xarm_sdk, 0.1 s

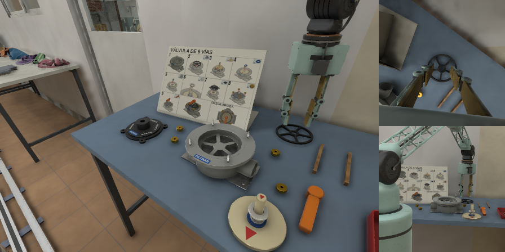R 926 -426 60, -2 0 -100, 43 -90 -1, 58. Base. Camera 276 -490 406, 64 55 -54, 62 -78 -6
arm.set_servo_cartesian([926.4, -425.9, 60.2, -179.4, 0.7, 25.6])
arm.set_gripper_position(279)
base.move(0.0, 0.0, 0.0)

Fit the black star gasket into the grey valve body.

arm.set_servo_cartesian([926.4, -425.8, 57.7, -179.6, 0.5, 25.6])
base.move(0.0, 0.1, 0.0)
